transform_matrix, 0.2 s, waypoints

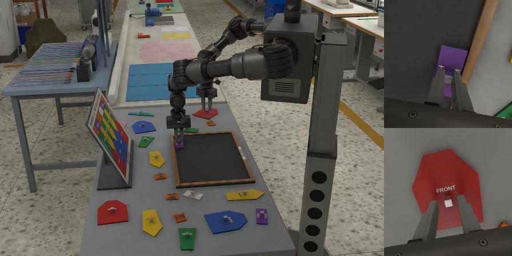R 509 -420 34, 0 0 -100, -94 33 0, 31. L 530 -1 35, 0 0 -100, 92 39 0, 12. Base. Camera -82 1734 955, 27 -86 -42, -96 -29 -2
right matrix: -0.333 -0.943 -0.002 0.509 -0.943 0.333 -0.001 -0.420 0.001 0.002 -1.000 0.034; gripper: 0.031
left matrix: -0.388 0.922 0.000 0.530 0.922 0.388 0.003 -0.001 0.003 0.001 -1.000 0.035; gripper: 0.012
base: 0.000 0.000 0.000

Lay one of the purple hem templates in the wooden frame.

right matrix: -0.333 -0.943 0.000 0.509 -0.943 0.333 -0.001 -0.420 0.001 0.000 -1.000 0.022
left matrix: -0.388 0.921 0.001 0.532 0.921 0.388 0.004 0.001 0.004 0.002 -1.000 0.029; gripper: 0.000
